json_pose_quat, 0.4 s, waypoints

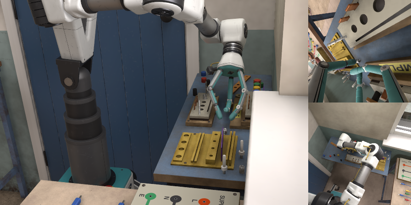R 573 -212 33, -2 -72 -69, 88 32 -36, 24, tips 0 -17 199, -18 -10 179, -15 9 200. Base. Camera 668 -1287 569, -25 88 -41, 97 25 -7
{"arm": {"position": [0.573, -0.212, 0.033], "rotation": [0.192, 0.474, 0.789, -0.341], "gripper": 0.024, "thumb": [0.000, -0.017, 0.199], "index": [-0.018, -0.010, 0.179], "middle": [-0.015, 0.009, 0.200]}, "base": [0.000, 0.000, 0.000]}

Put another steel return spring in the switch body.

{"arm": {"position": [0.572, -0.239, 0.006], "middle": [-0.015, 0.008, 0.200]}}
